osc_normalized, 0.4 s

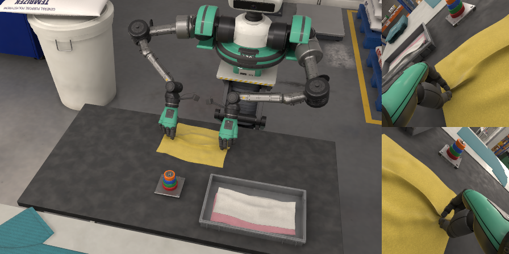R 423 -266 14, -1 1 -100, 100 0 -1, 0, tips 16 39 122, 17 55 123, 7 45 62, -10 43 56, -22 41 51. L 435 -38 14, 0 0 -100, -100 1 0, 0, tips 16 -39 123, 16 -54 124, 7 -45 63, -10 -43 56, -22 -42 51. Base. Camera 1622 97 1193, -72 -17 -67, -24 97 1

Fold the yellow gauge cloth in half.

[0.000, -0.001, 0.242, 0.000, 0.000, 0.000, 1.00, -0.004, -0.044, 0.024, -0.011, 0.037, 0.023, 0.000, 0.000, 0.000, 0.000, 0.000, 0.000, 0.000, 0.000, 0.000, -0.001, 0.002, 0.255, 0.000, 0.000, 0.000, 1.00, -0.006, 0.045, 0.020, -0.006, -0.039, 0.020, 0.000, 0.000, 0.000, 0.000, 0.000, 0.000, 0.000, 0.000, 0.000, 0.000, 0.000, 0.000]
